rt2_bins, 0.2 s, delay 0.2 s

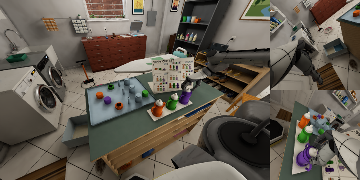R 409 -641 139, 0 0 -100, 54 84 0, 46, tips 14 20 134, 25 82 135, 7 82 136, -11 43 71. L 425 523 251, 0 0 -100, -100 0 0, 104, tips 9 10 133, 25 -112 135, 6 -113 135, -11 -113 131. Base. Head -27 40. Camera 128 -39 577, 68 -35 -65, -45 -89 0

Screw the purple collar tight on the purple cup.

0 128 129 126 127 129 100 143 128 128 128 128 128 128 128 128 128 128 128 128 128 128 128 128 128 128 0 128 128 128 128 128 128 128 128 128 128 128 128 128 128 128 128 128
